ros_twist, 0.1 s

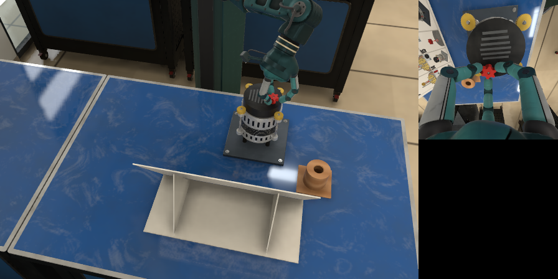R 55 557 214, 0 0 -100, -98 -18 0, 28, tips 0 -21 152, 20 12 152, -19 11 152. Base. Camera 614 1116 981, -33 -53 -78, -84 54 -1

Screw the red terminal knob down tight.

twist: {linear: {x: 0.004, y: 0.000, z: 0.000}, angular: {x: -0.01, y: 0.01, z: 2.07}}
gripper: {position: 0.027}
thumb: {thumb_x: 0.000, thumb_y: 0.000, thumb_z: 0.000}
index: {index_x: 0.000, index_y: 0.000, index_z: 0.000}
middle: {middle_x: 0.000, middle_y: 0.000, middle_z: 0.000}
cmd_vel: {linear: {x: 0.000, y: 0.000}, angular: {z: 0.00}}
